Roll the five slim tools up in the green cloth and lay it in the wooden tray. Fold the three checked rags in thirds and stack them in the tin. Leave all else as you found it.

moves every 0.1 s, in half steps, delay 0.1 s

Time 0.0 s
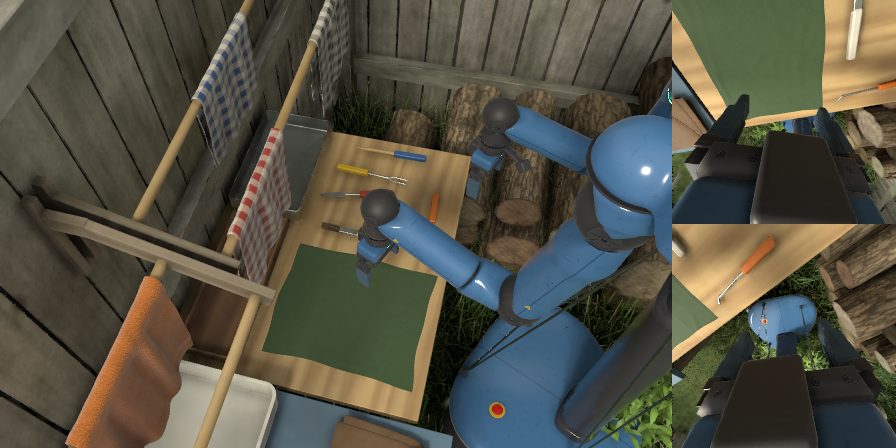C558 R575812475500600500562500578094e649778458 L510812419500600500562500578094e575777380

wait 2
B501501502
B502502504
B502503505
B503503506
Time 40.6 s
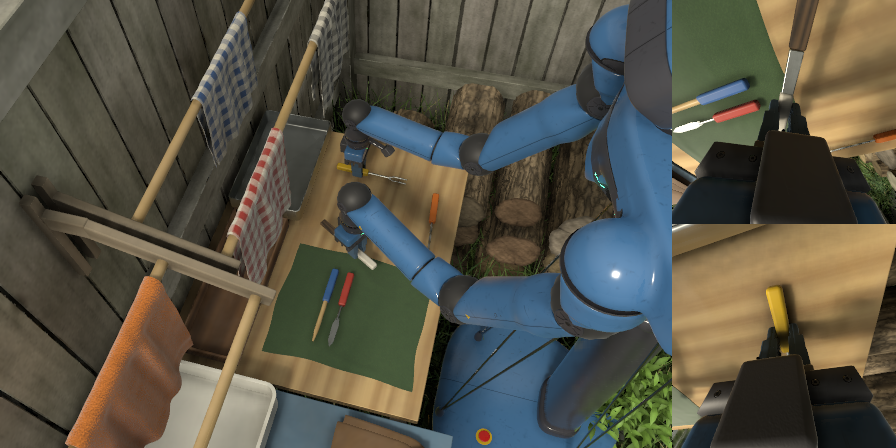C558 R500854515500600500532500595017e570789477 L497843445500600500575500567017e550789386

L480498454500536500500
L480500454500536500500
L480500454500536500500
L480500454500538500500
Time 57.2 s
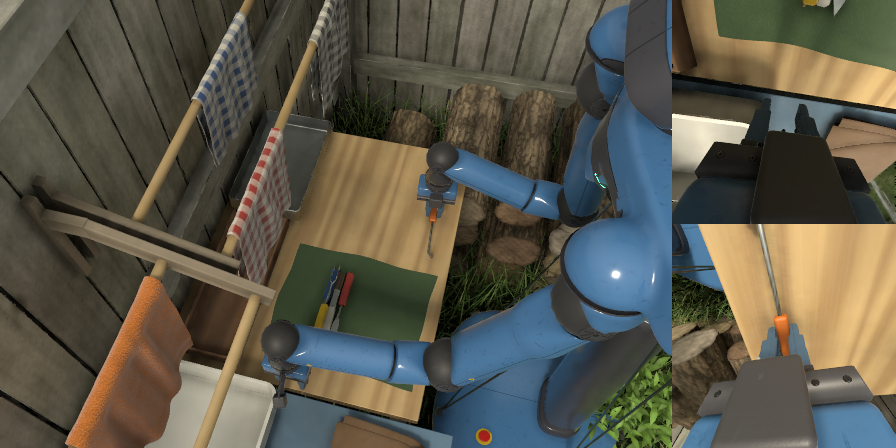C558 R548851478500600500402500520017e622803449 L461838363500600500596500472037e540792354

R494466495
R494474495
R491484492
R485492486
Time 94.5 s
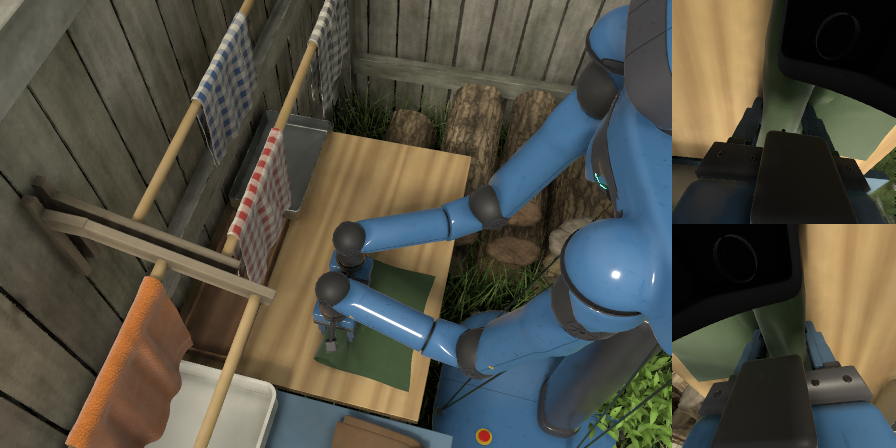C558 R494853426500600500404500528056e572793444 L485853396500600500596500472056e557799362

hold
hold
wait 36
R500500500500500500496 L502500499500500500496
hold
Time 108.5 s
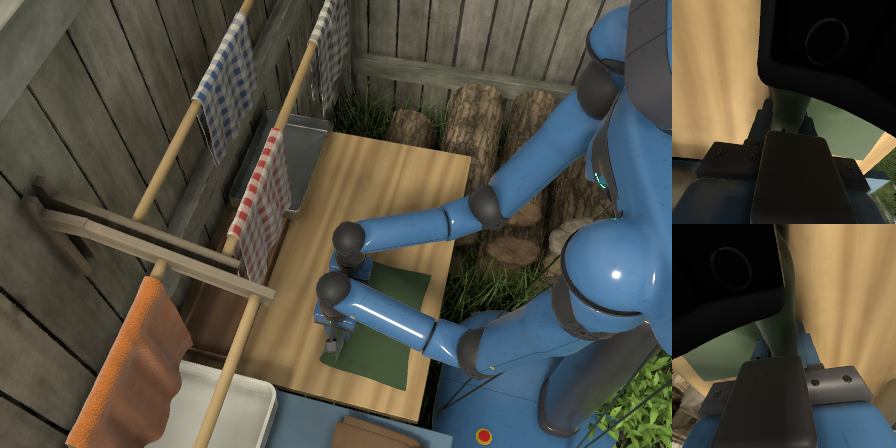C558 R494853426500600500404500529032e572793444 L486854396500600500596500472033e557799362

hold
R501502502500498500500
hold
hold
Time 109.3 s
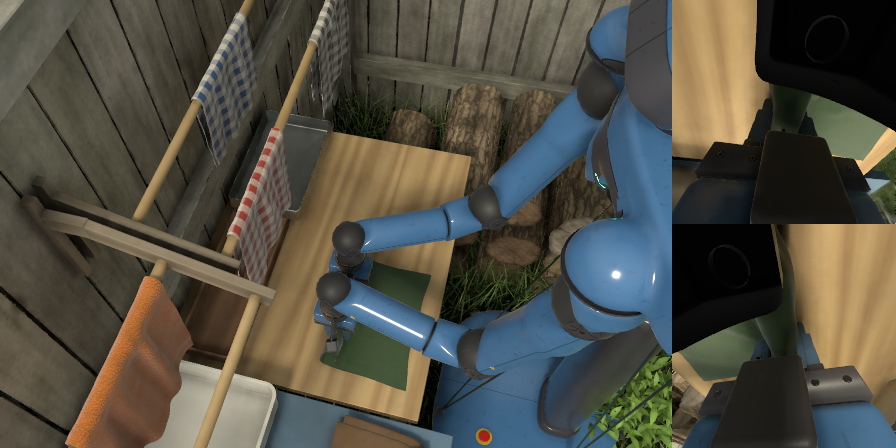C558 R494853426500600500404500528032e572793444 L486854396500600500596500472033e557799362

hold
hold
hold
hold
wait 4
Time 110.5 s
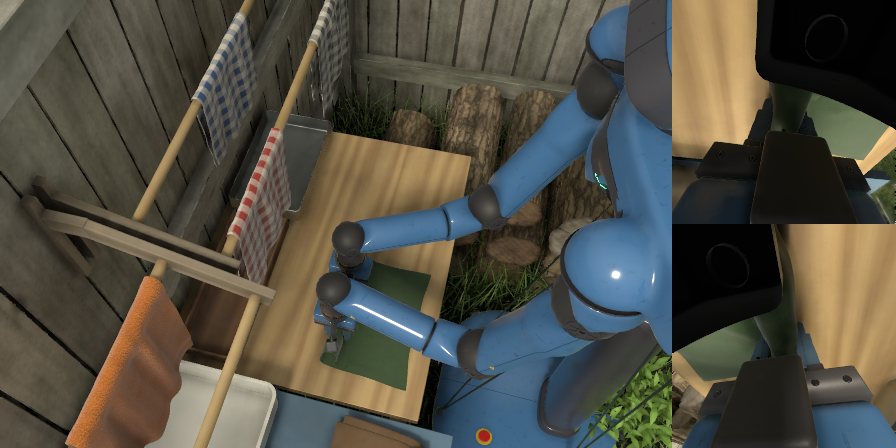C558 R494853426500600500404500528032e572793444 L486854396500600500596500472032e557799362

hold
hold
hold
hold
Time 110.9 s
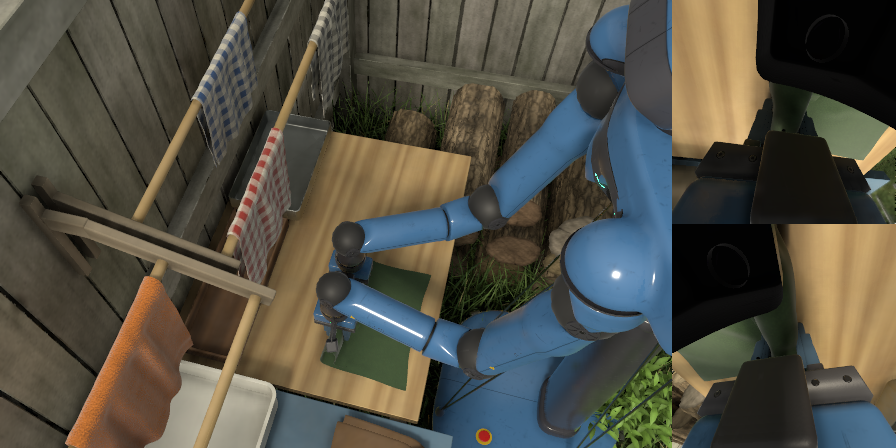C558 R494853426500600500404500528031e572793444 L486853396500600500596500472032e557799362

hold
R502502499500500500506
hold
hold
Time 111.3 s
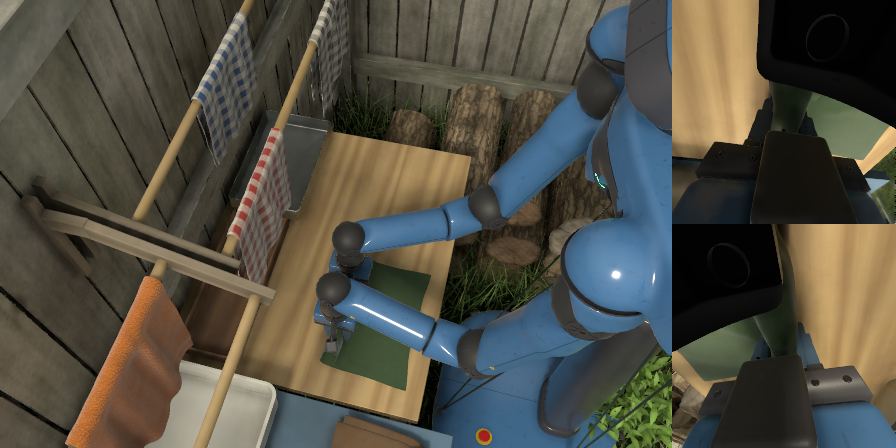C558 R494853426501600500404501529031e572793444 L486853396500600500596500472032e557799362

R501502502
hold
hold
hold
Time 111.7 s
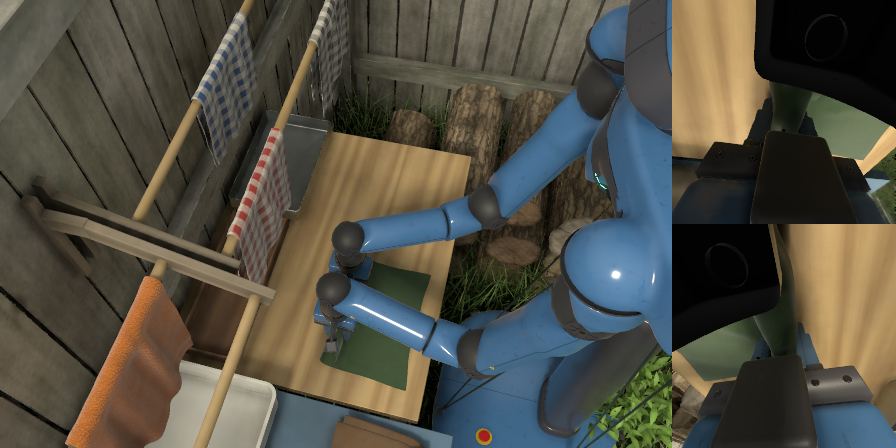C558 R494853426501600500404501529030e571793444 L486853396500600500596500472033e557799362

hold
hold
R502500499501498502506
hold
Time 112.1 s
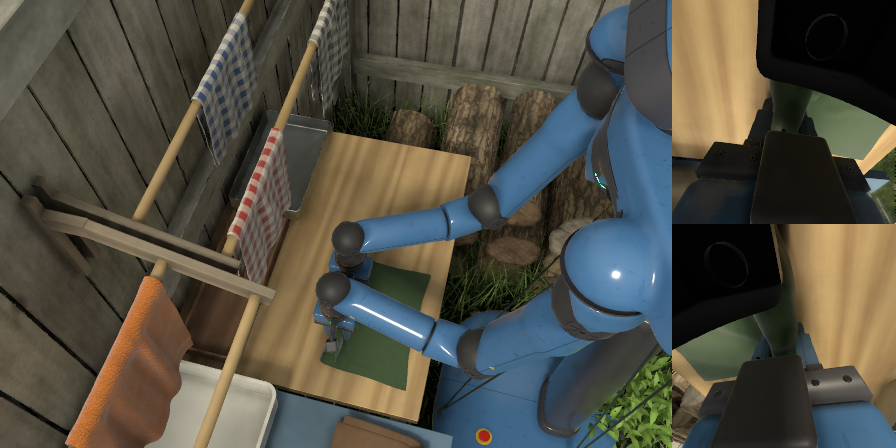C558 R494853426501600500404501529030e571793444 L486853396501600500596500472032e557799362

hold
hold
hold
hold
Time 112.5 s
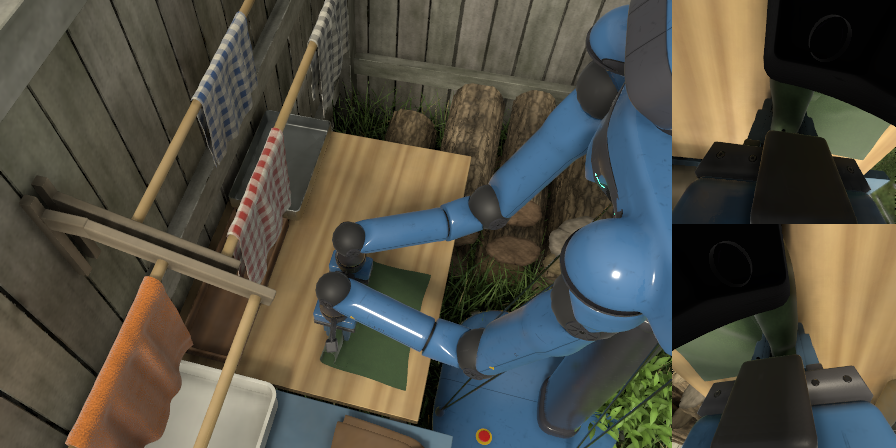C558 R494853426500600500404500528030e572793444 L486853396500600500596500472033e557799362

hold
R501500502501500504500 L498498501501500504500
R498498501503500510500 L496496501502500508500
R498496501504500515500 L496494501504498515500
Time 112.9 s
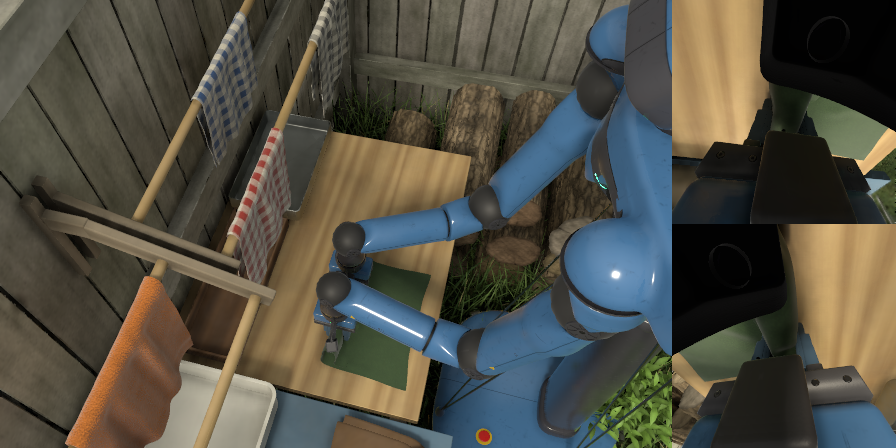C558 R494853426499600501404499529030e573794444 L486853396499600501596501471033e559800361

R498494501506498521500 L496492501506498521500
R498492501508498527500 L496492501507498525500
R496490501508500529500 L495492504508498529500
R496490501508498529500 L493492504509498531500
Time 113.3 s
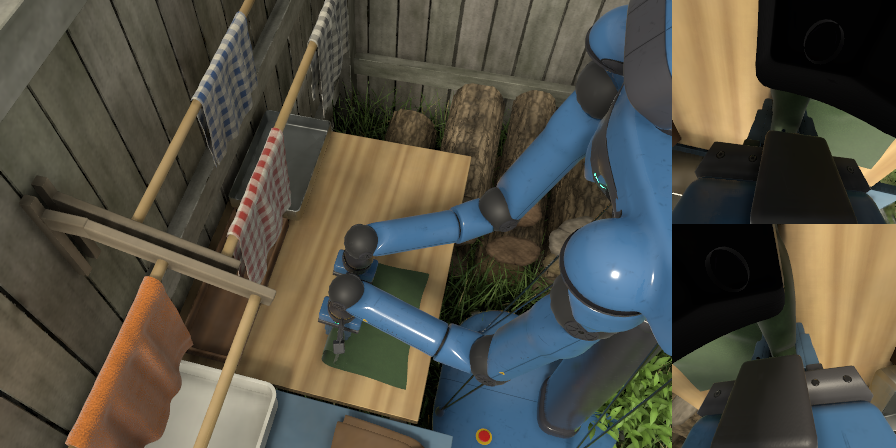C558 R493852426483598505406482528030e581798444 L485852397483598505594518472033e568802357

R496492499509498531500 L492492502508500529500
R498492499509498531500 L494492502508500529500
R498492501508498529500 L495492504508498529500
R498492501509498531500 L496492501508498529500
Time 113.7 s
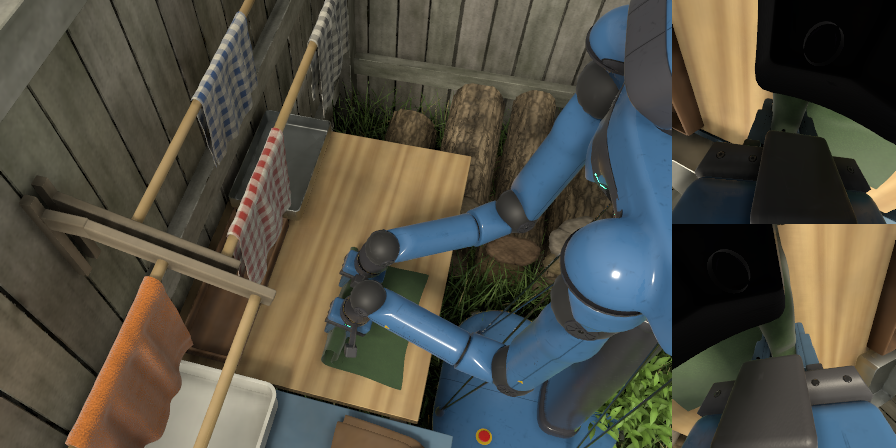C558 R492850426462592511412461526030e591801445 L484851397462592511588540474033e578804352

R498492499509500533500 L496492501511498530500
R498492499509498533500 L496492501511498532500
R498492501509498531500 L496490501509500531500
R500492500509498531500 L496490501508500529500
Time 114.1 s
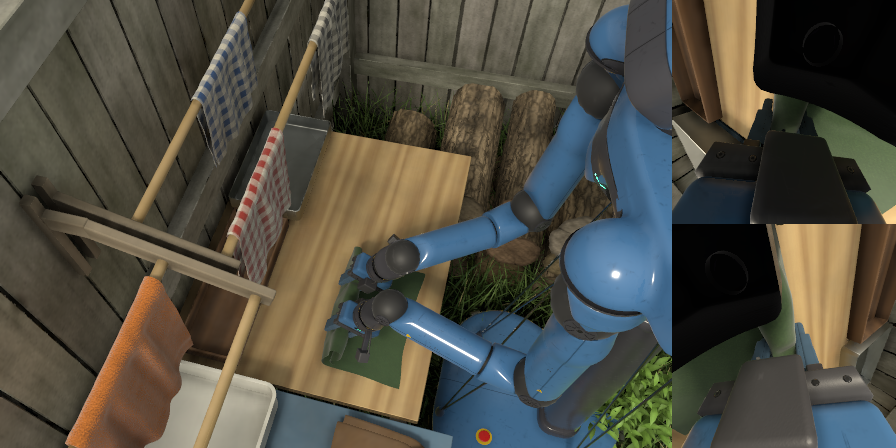C558 R491849427443580517423440523030e600803447 L483849397443580517577560477033e587804347

R500494500510498528500 L496492501508498529500
R499494498510498526500 L498492501510498526500
R500494500508498527500 L498492501509500524500
R500492500508498527500 L496492501507500525500
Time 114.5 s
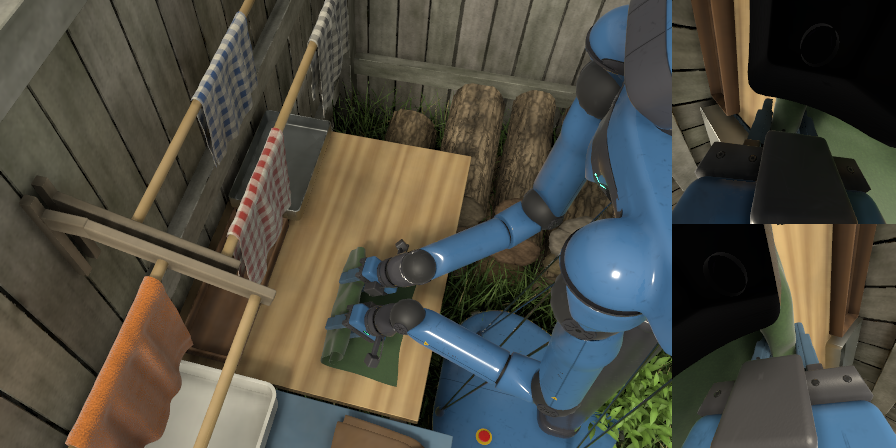C558 R491847427428566521437425519030e606803449 L483848397428566521563575481032e594803343

R502492499509500524500 L496492501507498525500
R502492499509500524500 L498492501509498524500
R500494500507498525500 L498490501509498522500
R502494499507498525500 L498490501509500522500
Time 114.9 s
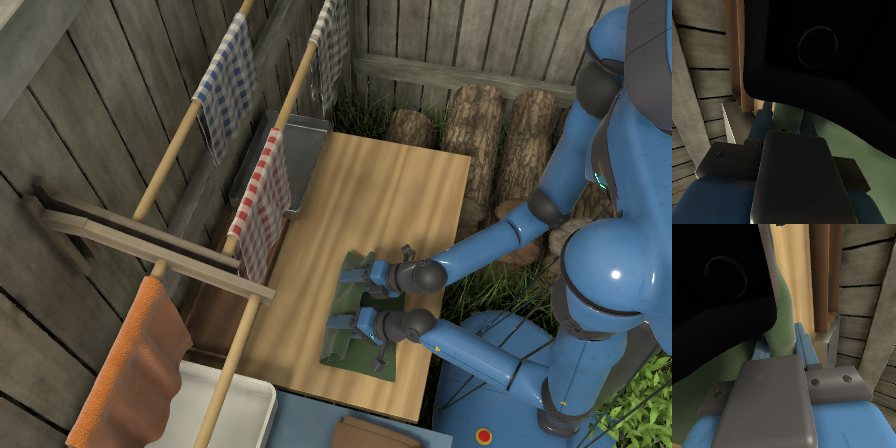C558 R491846427418552525450415516030e608804450 L482846397418552524550585485032e597802341

R502494499509498522500 L500492500509500522500
R502494499508498521500 L499492498508498521500
R502496499508500519500 L500492500505498517500
R502496499507500517500 L500494500504500513500
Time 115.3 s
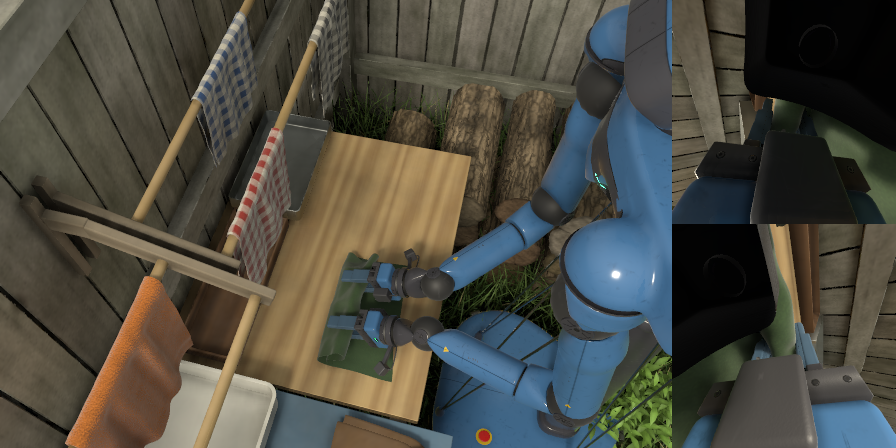C558 R491844427410535526466406511030e610804451 L482845397410535526533594490032e599802339

R502496499506498513500 L498494501506500513500
R502498499505498509500 L498494501505500509500
L500494500504500505500
R500500500503498503500
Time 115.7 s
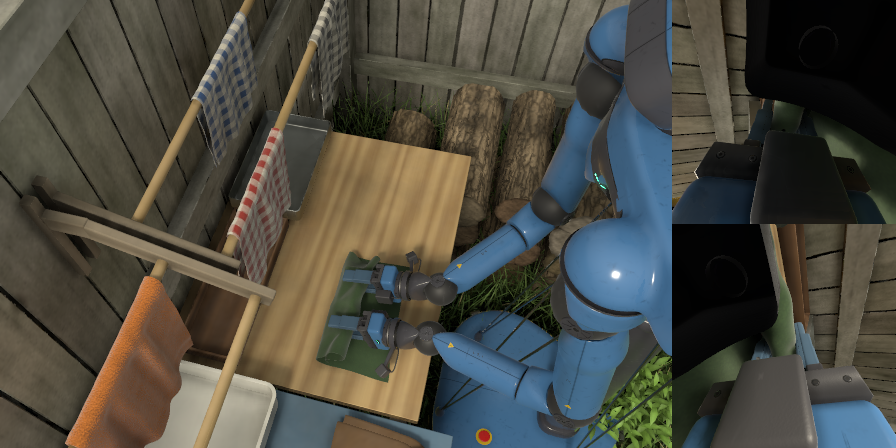C558 R491844427408527527474404509030e610804451 L482844398408527527526596492032e599802339

hold
hold
R502502499
hold
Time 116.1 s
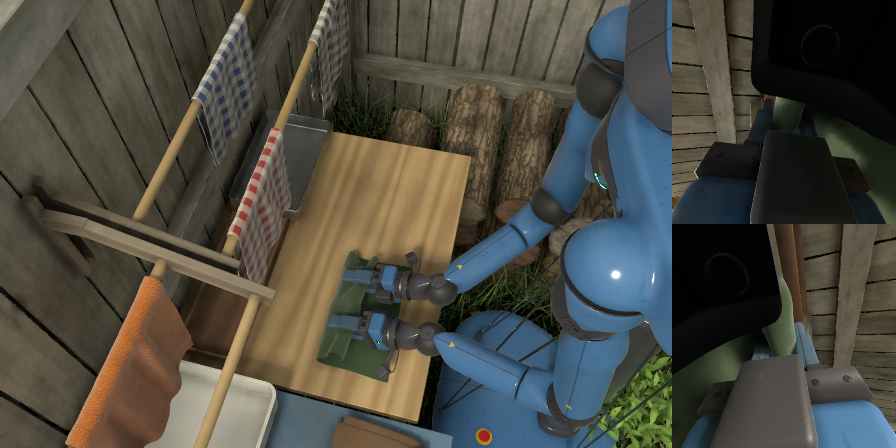C558 R490843427407526527475403508030e610804451 L482844397407526527525597492032e599802339

hold
hold
hold
hold
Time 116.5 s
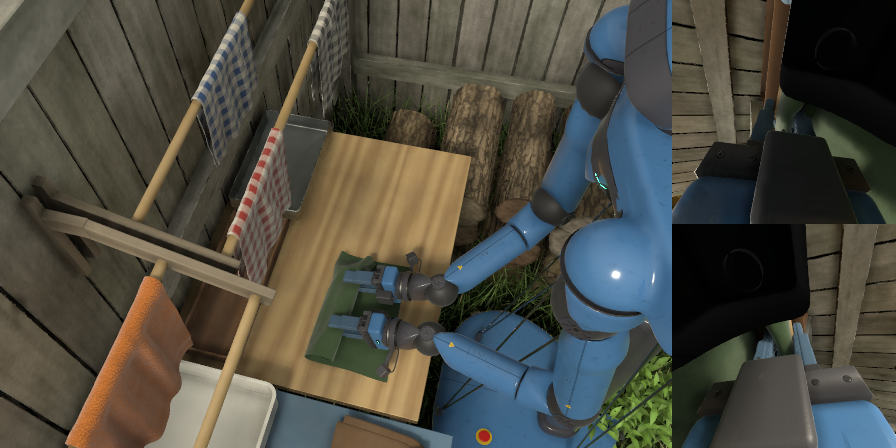C558 R491844427407526527475403507026e610804451 L482843398407526527525597493029e599802339

hold
L500502500500500500497
R500498500
hold
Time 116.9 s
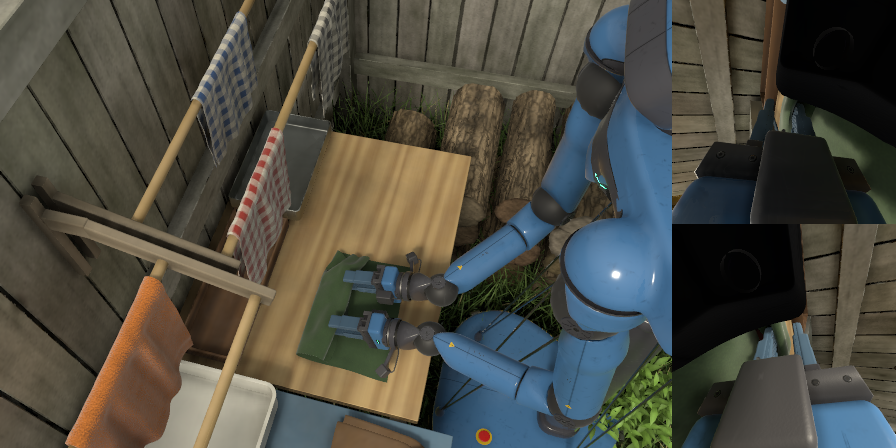C558 R491844427407526527475403507026e610804451 L482844398407526527525597493029e599802339

hold
hold
hold
hold
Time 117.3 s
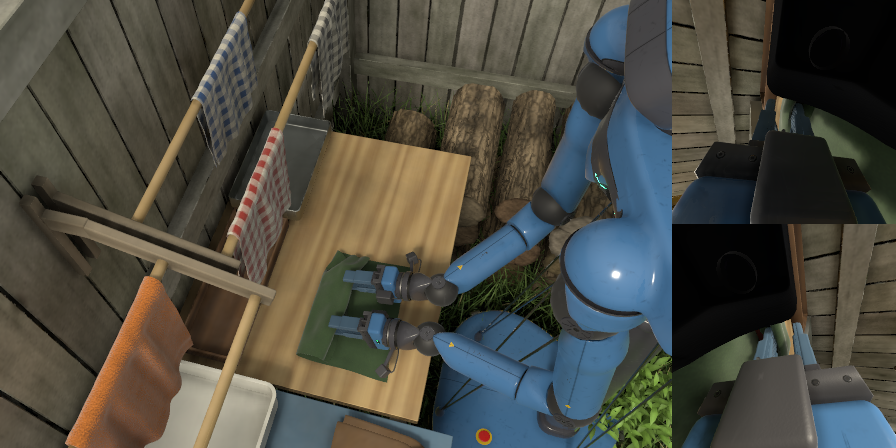C558 R491844427407526527475403507026e610804451 L482844398407526527525597493026e599802339

hold
hold
hold
R500500500500500500474 L500498500500500500475
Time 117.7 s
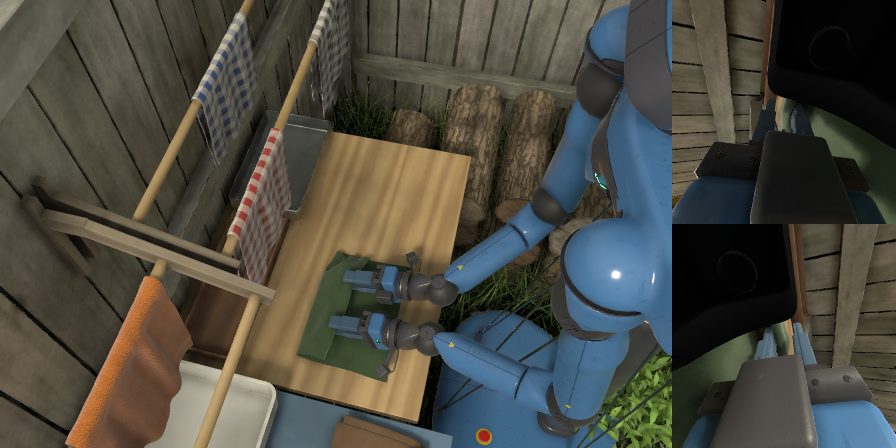C558 R491844427407526527475403507026e610804451 L482844398407526527525597493026e599802339

hold
hold
hold
hold
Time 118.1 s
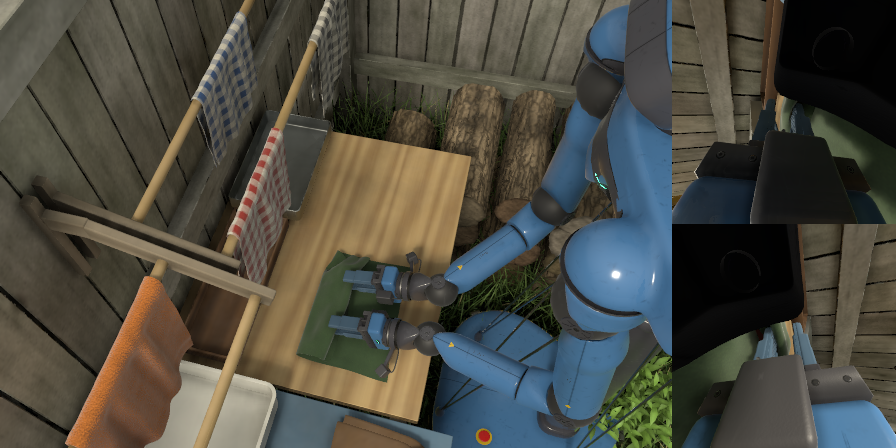C558 R491844427407526527475403507023e610804451 L482844398407526527525597493026e599802339

hold
hold
hold
hold
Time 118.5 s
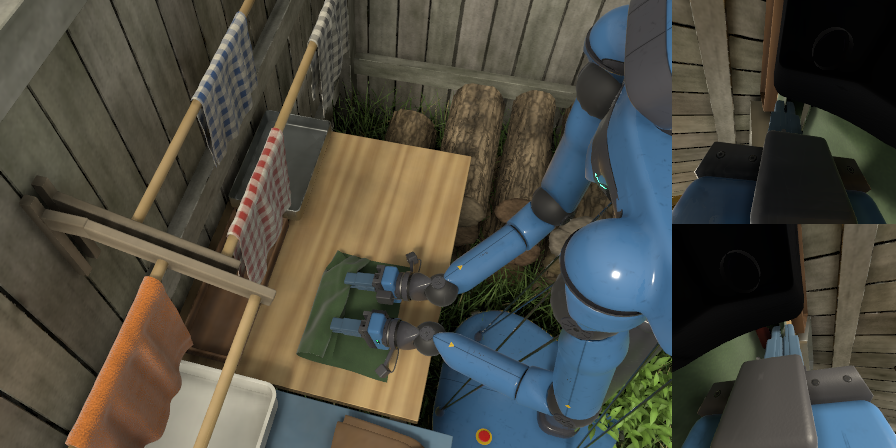C558 R491844427407526527475403507005e610804451 L482844398407526527525597493002e599802339

hold
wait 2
R502496499499500498500 L502496499499498498500
R504492499498502494500 L503492497498498494500
R508486498497502490500 L507486494497498490500
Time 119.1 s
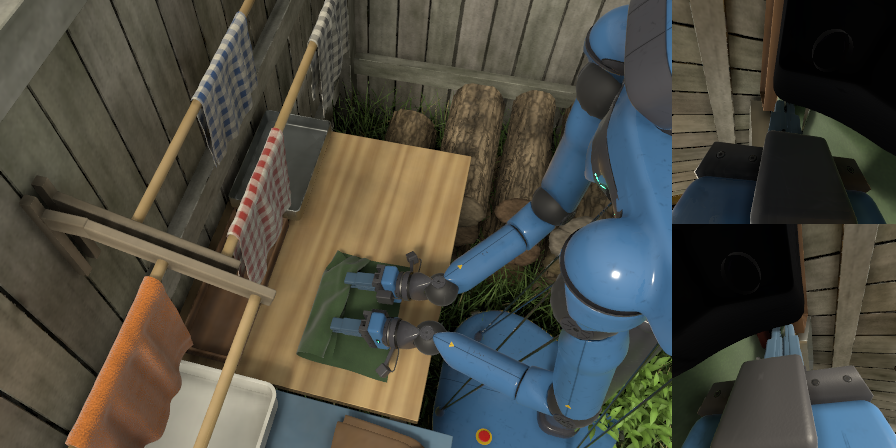C558 R491843427408527527474404508005e610804451 L482843397408527526526596493002e599802339

R510482497496500487500 L509480495496500487500
R512478497496500485500 L512478499496500485500
R512476497495500483500 L512478499495500483500
R512476497494500481500 L512478499494500481500
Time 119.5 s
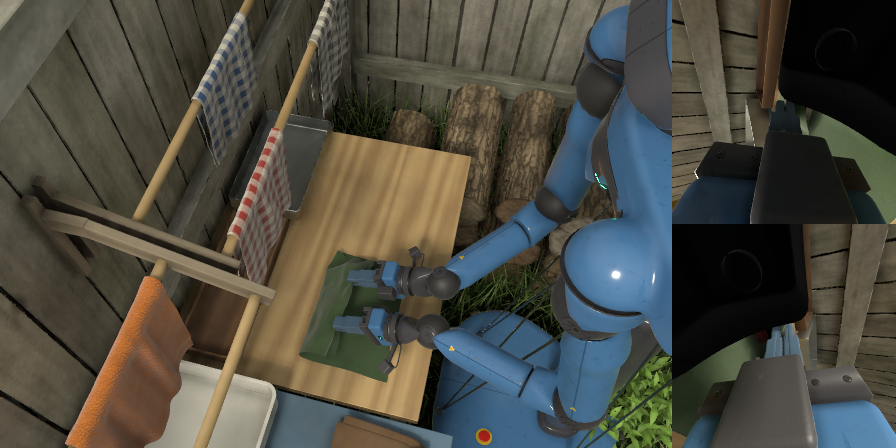C558 R493839426412539526462408511005e612804452 L485838396411539525538592490002e601801337

R510478497493500483500 L512478497494500481500
R510480497493500483500 L512480497494500481500
R510480497494500481500 L510480497494500481500
R510480497494500479500 L510480497494500479500
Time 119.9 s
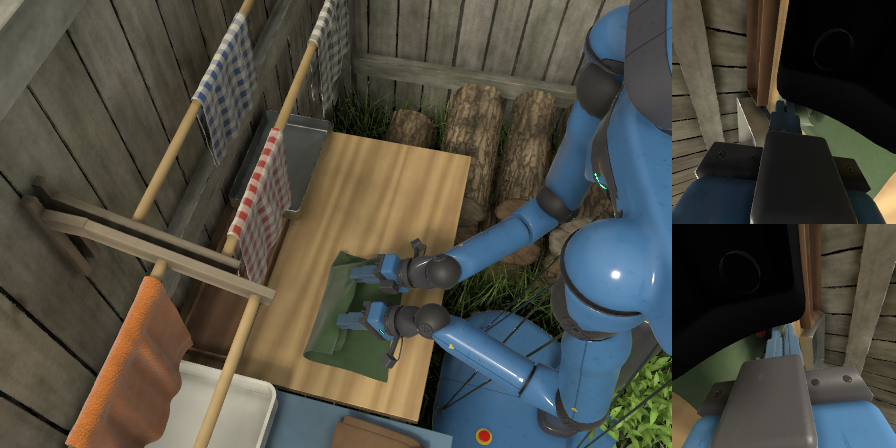C558 R496834425418552524450415515005e612804452 L487834396418553523551585486002e601801337

R512480497494502479500 L512480497493500477500
R512478497493502477500 L512480497493500477500
R510480497493500477500 L510480499494500479500
R510482497494500481500 L508482498494500481500
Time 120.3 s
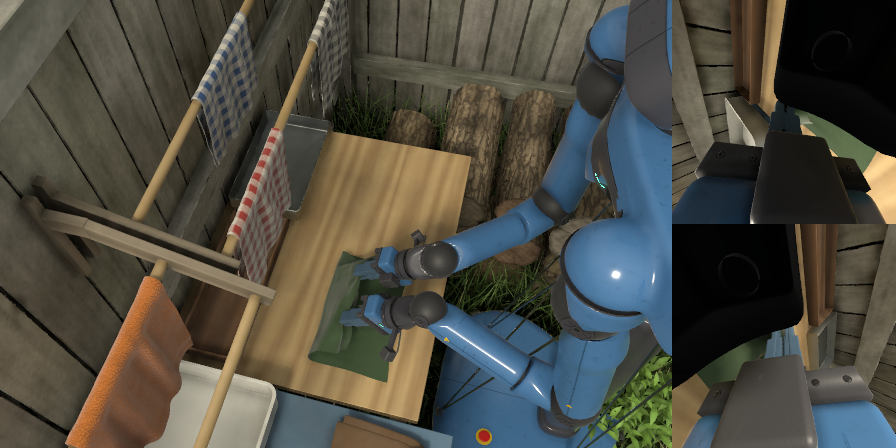C558 R498830424429567521436426519005e609804450 L490830395428567520564575482002e598802340

R508484498496500485500 L508486498495500483500
R505488496496500487500 L508490498496500487500
R503492497497500490500 L504492499497500490500
R502496499
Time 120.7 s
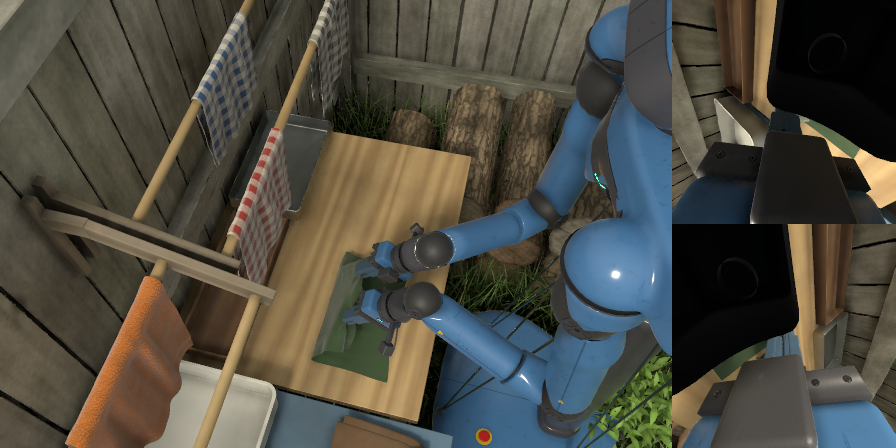C558 R499827424436574519429433521005e606803449 L491827395436574518571567480002e594803342

hold
L502500499
hold
hold
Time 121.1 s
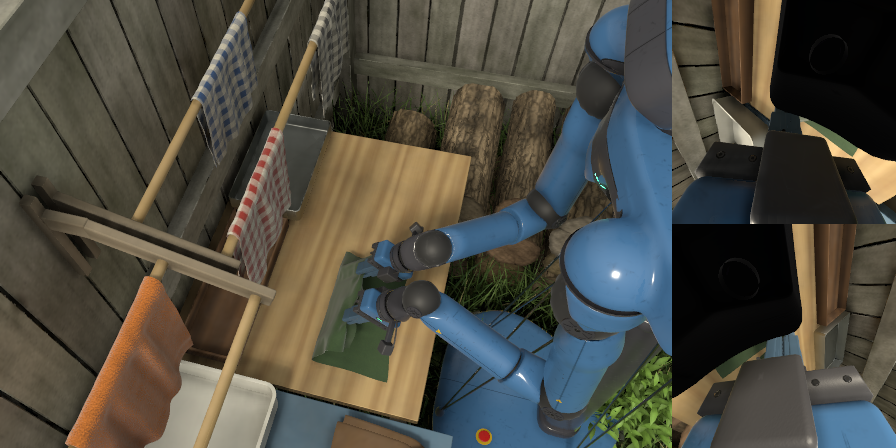C558 R500827424436574519429433521005e606803449 L491827395436574518572567480002e594803342

hold
hold
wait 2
R506496498 L506496498
R513494496 L512494497
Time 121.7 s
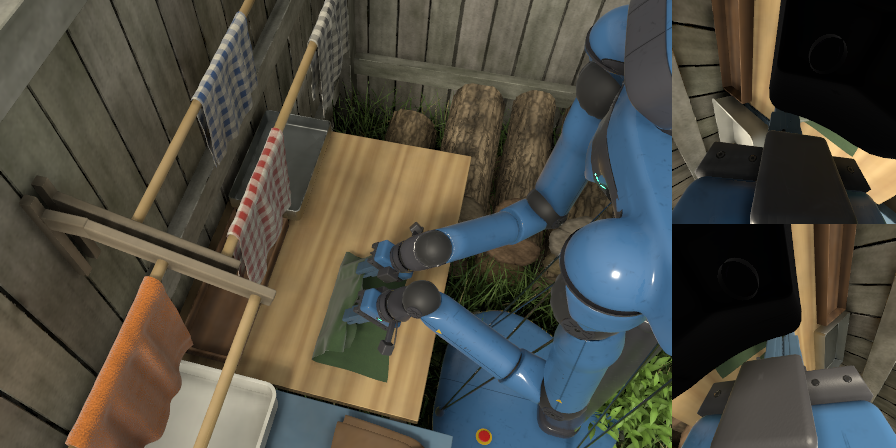C558 R500827424436574519429433521005e606803449 L491827395436574518572567480002e595803342

R521490494498500499500 L521490494499500498500
R529486492 L529486492
R535484490499500498500 L535484490499500498500
R536484489 L536484489499500496500
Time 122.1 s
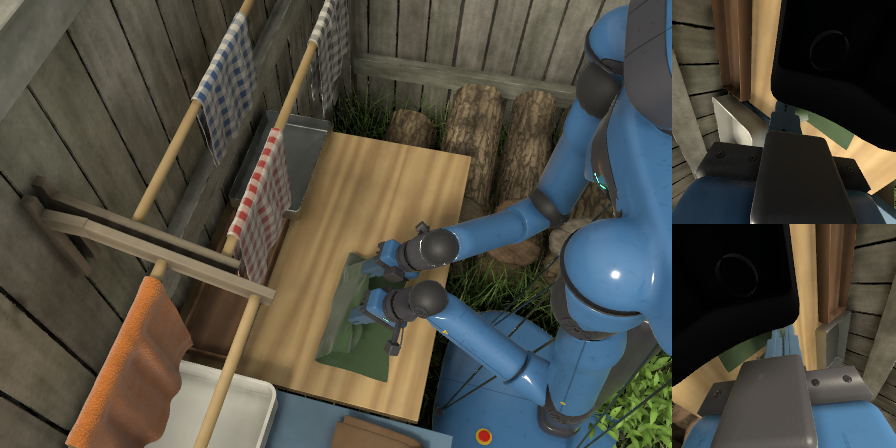C558 R505825422437575518428434521005e609804450 L496824393436575518572566480002e598802339

R534482488499500496500 L535484490
R529484492 L531486491499500496500
R523490493 L522490496
R515494496 L514494498
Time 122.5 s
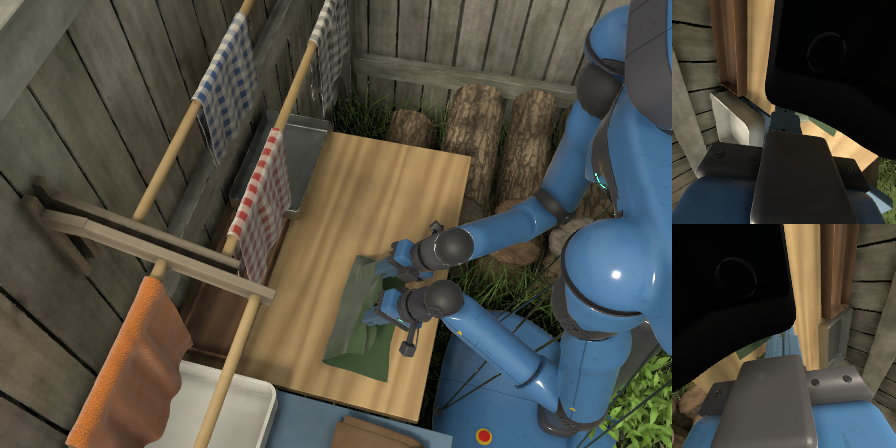C558 R512821420438576518427435522005e611804451 L504821391438577518574564479002e601801336

L508496498
R502498499
hold
hold
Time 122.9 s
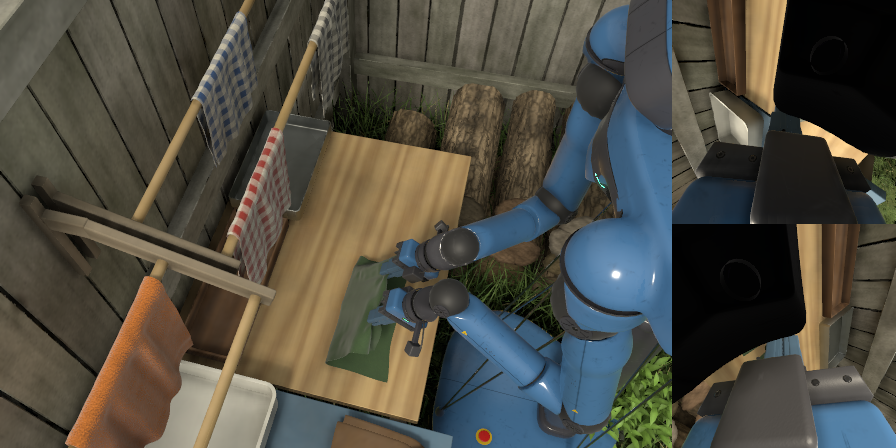C558 R513821420438576518427435522005e611804452 L505821391438577518574564479002e602801335

hold
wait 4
R492498502499500498500 L492500502
R483498505 L483498505499500498500
R469498509499500496500 L469498509499500496500
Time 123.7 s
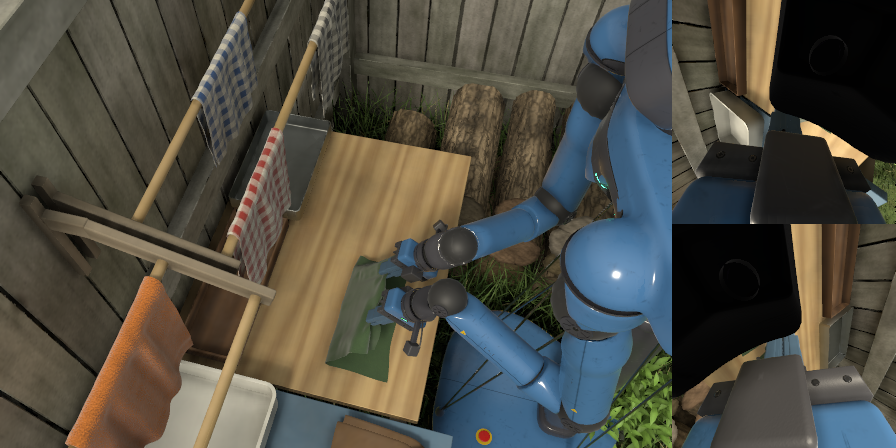C558 R511821420439577518426436522005e610804451 L503820391439577517574564479002e600801337

R458498512498500494500 L458498512498500494500
R448496515498500494500 L448498515498500492500
R444496516498500494500 L444498516498500492500
R443498519498500492500 L444498516498500492500
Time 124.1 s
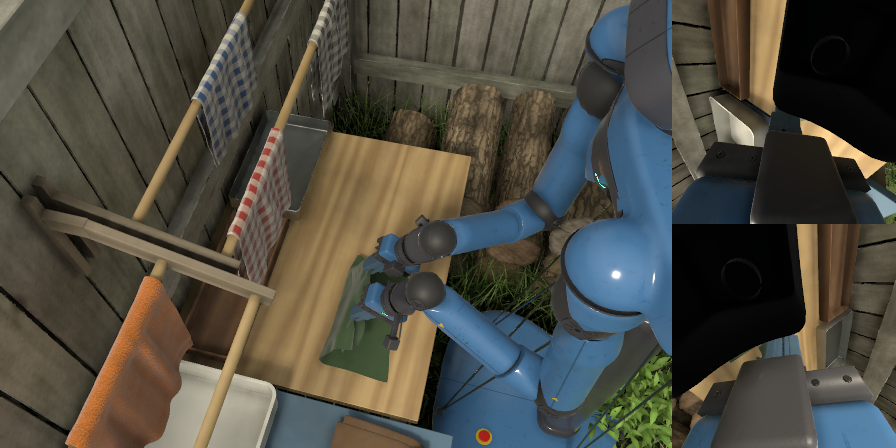C558 R501820423442580517423440522005e601803447 L492820395442580516577560478002e589804346

R445500518496500493500 L444498516498500492500
R446502516496500493500 L444502516498500492500
R446508516498500492500 L446510516498500492500
R442514517497500490500 L444516516497500490500
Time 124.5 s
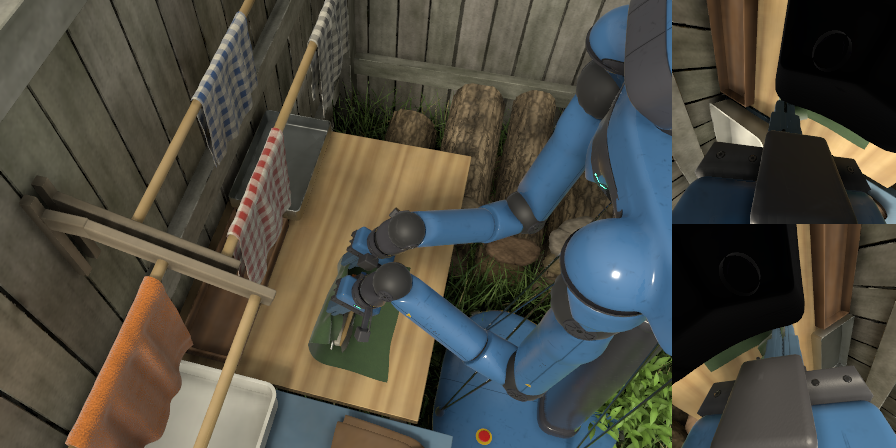C558 R488821427448584515420445524005e589800444 L480821398447584515581555477002e575803354

R442520517497500490500 L442520517497500488500
R444524516497500490500 L444524516497500488500
R448528515497500490500 L448528513497500490500
R452530514495500491500 L452530514497500490500
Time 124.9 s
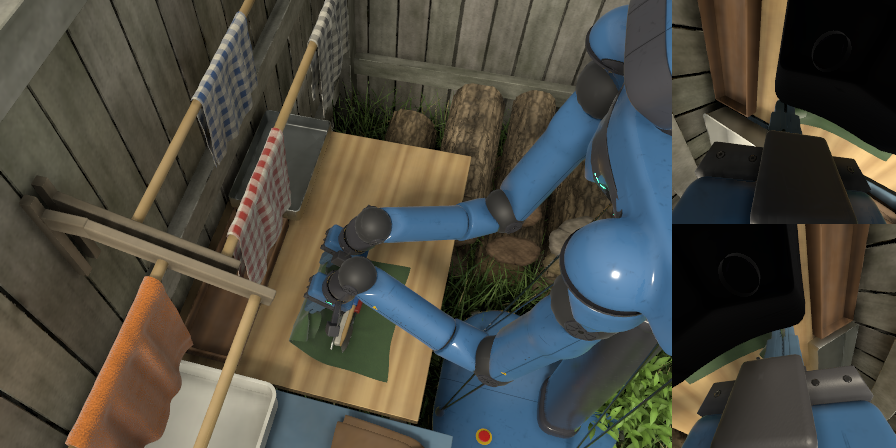C558 R476827431455588514416453525005e577796443 L468827401455588513585547476002e562801360

R458532512495500491500 L458532512497500490500
R462536511497500490500 L462536511497500490500
R464540511497500490500 L464540511497500490500
R467540509498500492500 L467540509498500492500
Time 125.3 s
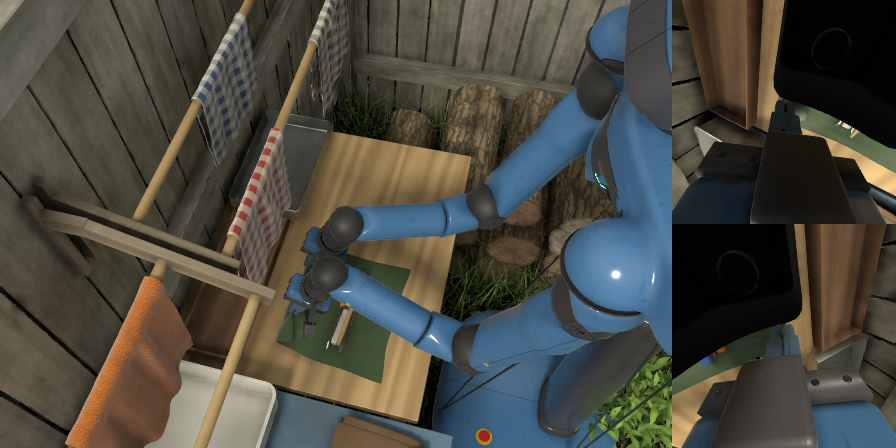C558 R468834433461591512412459526005e570792443 L459834404461591511588541475002e554798363

R471536508498500494500 L471538508498500494500
R475534507499500496500 L477536507498500494500
R479534506497500497500 L481534506499500496500
R483532505 L483532505499500496500
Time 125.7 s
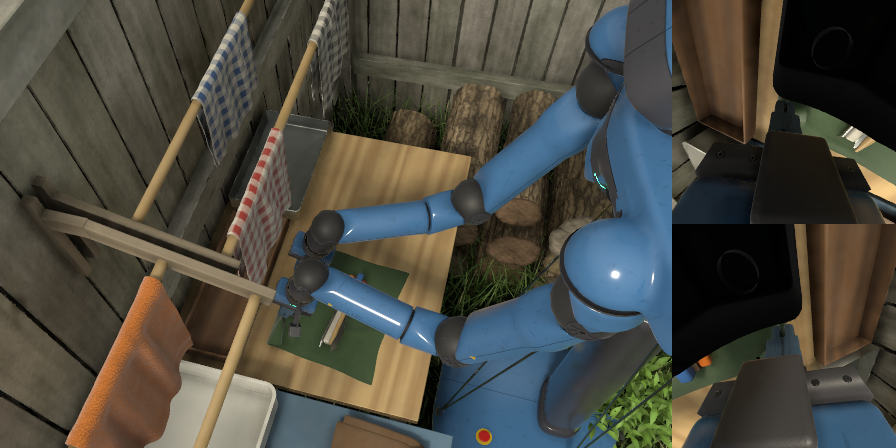C558 R461844435466593510410464526005e560786443 L453844406466593510590536474002e546794367

R485528504499500498500 L485528504
R489524505 L488522503499500498500
R492516502501500498529 L492516502499500498532
hold
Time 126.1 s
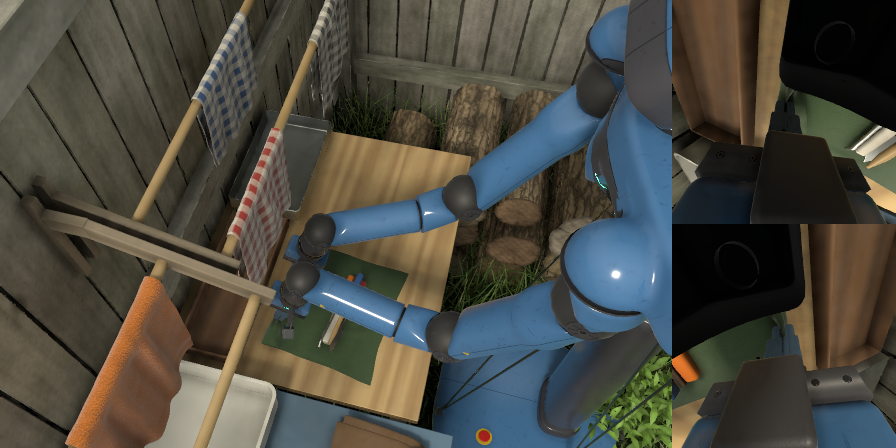C558 R458849436467594510410466526005e556783443 L450848407467594509590534474002e542792368

R499500498500500500500
hold
R500498500
hold
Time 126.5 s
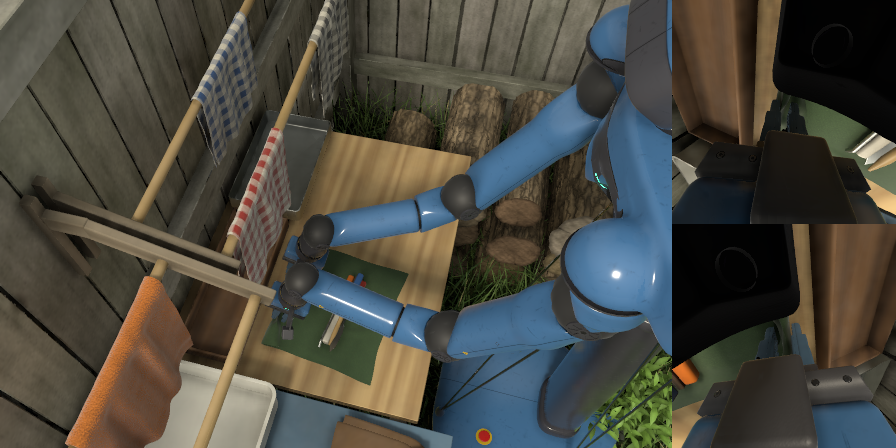C558 R458849436467594509410466526034e556783443 L450849407468594509591534474028e542792368

hold
hold
hold
L500496500
R500498500
